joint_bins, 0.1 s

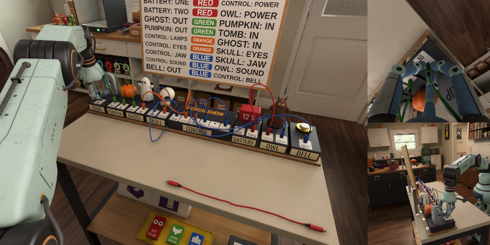R joints -35 58 32 -9 72 22, 590 407 76, 17 5 -98, 95 25 17, 12, tips 0 -15 146, 11 6 146, -10 11 147. Torso joints 201. Base. Camera -41 -224 491, 77 30 -56, 36 -93 0

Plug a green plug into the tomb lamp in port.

128 128 125 128 130 127 37 128 128 128 128 128 128 128 128 128 128 128 128 128
